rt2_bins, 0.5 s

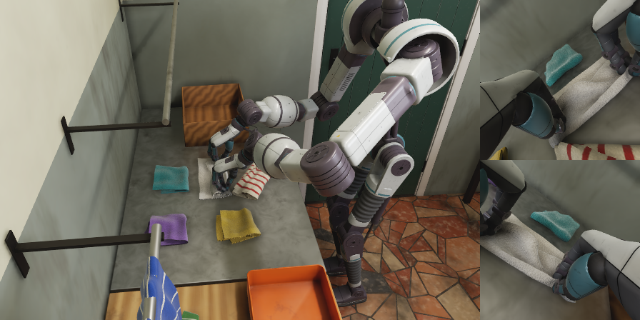R 620 -91 825, 9 1 -100, 99 14 9, 0, tips 21 48 154, 29 68 156, 6 66 154. L 614 84 826, 9 0 -100, -99 12 -8, 0, tips 18 -51 153, 25 -63 155, 6 -59 154. Base. Camera 666 1351 1913, -7 -79 -60, -100 10 -1

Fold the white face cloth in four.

0 128 128 128 128 128 128 254 128 128 128 128 127 128 128 128 128 128 128 133 128 128 128 255 128 128 128 128 128 128 128 128 128 128 128 128
